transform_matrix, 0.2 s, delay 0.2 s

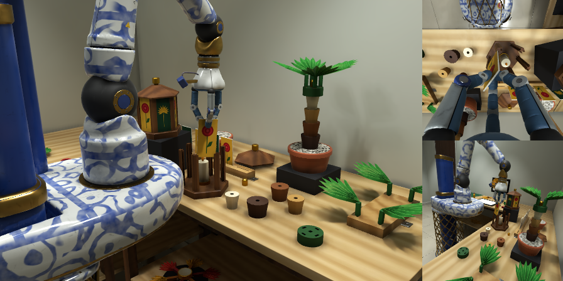R 376 58 982, -6 0 -100, 50 87 -3, 0, tips 0 -10 147, 6 4 146, -5 4 146. Base. Camera -324 -737 1247, 64 71 -29, 74 -67 -2
matrix: -0.866 0.498 -0.055 0.376 0.499 0.867 0.002 0.058 0.049 -0.026 -0.998 0.982; gripper: 0.000; thumb: 0.000 -0.010 0.147; index: 0.006 0.004 0.146; middle: -0.005 0.004 0.146
base: 0.000 0.000 0.000

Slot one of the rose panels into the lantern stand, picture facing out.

matrix: -0.866 0.499 0.009 0.369 0.499 0.866 -0.031 0.063 -0.023 -0.022 -0.999 0.937; gripper: 0.009; thumb: 0.000 0.007 0.137; index: -0.012 -0.007 0.132; middle: 0.014 -0.009 0.132
